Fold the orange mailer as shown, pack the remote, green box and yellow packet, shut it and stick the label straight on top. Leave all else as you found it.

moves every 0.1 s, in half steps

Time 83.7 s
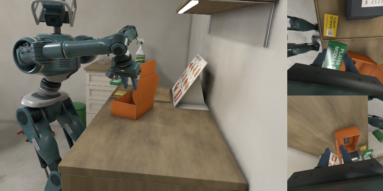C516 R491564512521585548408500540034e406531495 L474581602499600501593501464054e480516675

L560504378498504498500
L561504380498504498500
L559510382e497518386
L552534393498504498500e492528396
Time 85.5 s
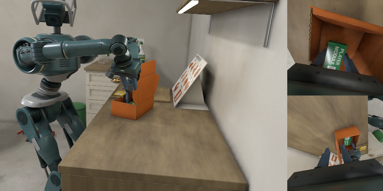C516 R491564512521585548408500540034e406531495 L493605565500600500592500460058e481533637

hold
hold
L500498500
L500464500
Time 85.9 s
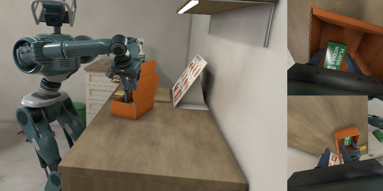C516 R491564512521585548408500540034e406531495 L493605565500600500592500460069e481533637

L500418502
L495392513
L489394527500500500515
L478424557502498500500
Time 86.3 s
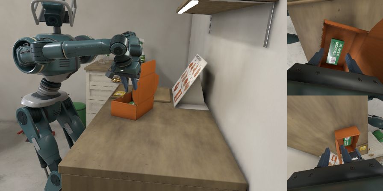C516 R491564512521585548408500540034e406531495 L492586567500600499592500460072e480523641

L468458586
L462486605500496502500
L461496611500496502500e501480611
L459500611500496502500
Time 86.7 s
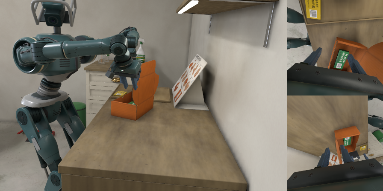C516 R491564512521585548408500540034e406531495 L484580587500600499593499462084e481518662

L458500610502496502500
L459500611502496502500
L459500611502496500500
L459500611500496500500
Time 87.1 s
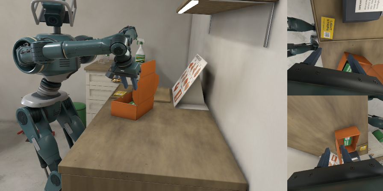C516 R491565512521585548408500540034e406531495 L475579610501600500594499465084e478518685

L460502609500496502500
L473534580502490502500
L486570538502484502500e494528531
L495566511502488502500
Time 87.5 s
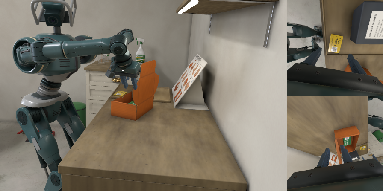C516 R491564512521585548408500540034e406531495 L469586626500600499596500471084e472524700

L500530502
L500506500
hold
L500502498500500500496
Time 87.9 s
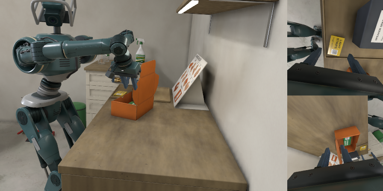C516 R491564512521585548408500540034e406531495 L469590626500600500596500473084e473525700

L502524496500502500500
L505554491500504500496
L505574491500504500500
L503576494500502500496
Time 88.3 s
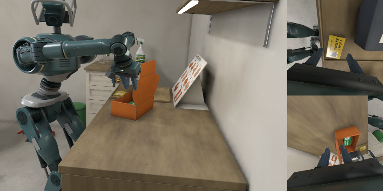C516 R491565512521585548408500540034e406531495 L470599625500600500596500471077e475528698

L502556498
L500530498
L500512500
hold
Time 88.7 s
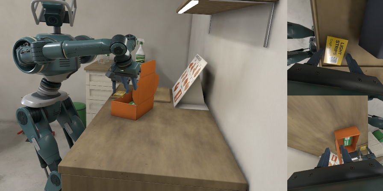C516 R491564512521585548408500540034e406531495 L470607624500600500596500471072e477532696

hold
L500504500500500500496
Le500494498
L502502500500500498496
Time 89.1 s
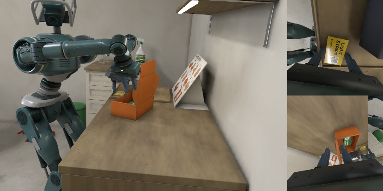C516 R491564512521585548408500540034e406531495 L469607624499600500596501471069e477531696

L504502500500500498496
hold
L506502499500500496496
hold
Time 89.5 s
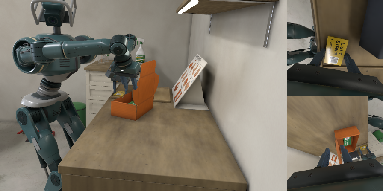C516 R491564512521585548408500540034e406531495 L470607624499600500596501471062e477531696

L500500500500500498496
hold
L500500500500500500496
hold
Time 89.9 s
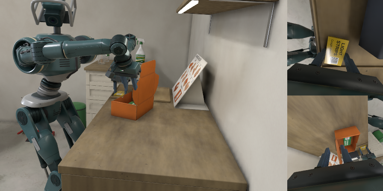C516 R491564512521585548408500540034e406531495 L470607624500600500596500471058e477531696

L500500500500500500496
hold
L500500500500500500506
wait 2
L500444500
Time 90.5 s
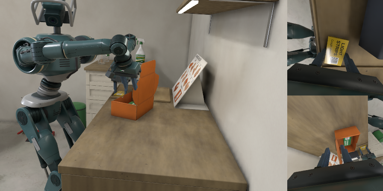C516 R491564512521585548408500540034e406531495 L470607625500600500596500471057e477531696

L500390500
L498366500500502500500e476446517
L499378492500504500500e482448502
L511424456500510500500e506458461
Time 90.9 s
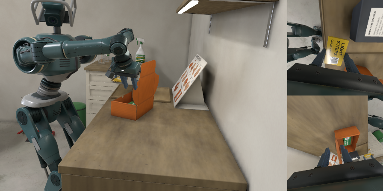C516 R491564512521585548408500540034e406531495 L470581623501600499595499469057e473522698

L523474417500514502500
L533502387
L540506375500506500500
L539506371
